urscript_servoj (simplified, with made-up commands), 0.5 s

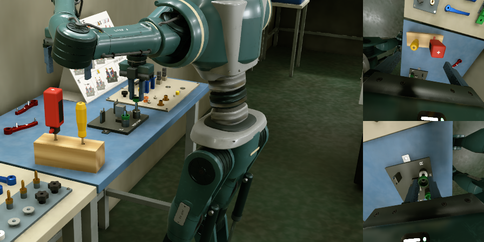R joints 88 22 -110 113 -99 72 -8, 350 -41 83, -1 0 -100, -98 -18 0, 25. L joints 122 84 -106 130 -77 100 -32, 311 330 274, 0 0 -100, 98 18 0, 110. Torso joints 485. Base. Camera -678 1374 734, 47 -79 -39, -85 -53 4
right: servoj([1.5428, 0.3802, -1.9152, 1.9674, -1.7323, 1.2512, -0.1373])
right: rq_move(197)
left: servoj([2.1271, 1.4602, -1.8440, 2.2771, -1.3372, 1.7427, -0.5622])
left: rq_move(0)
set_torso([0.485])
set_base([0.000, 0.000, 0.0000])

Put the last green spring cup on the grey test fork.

right: servoj([1.5216, 0.3753, -1.9318, 1.9591, -1.7664, 1.2350, -0.1293])
right: rq_move(255)
set_base([0.000, 0.000, 0.0001])
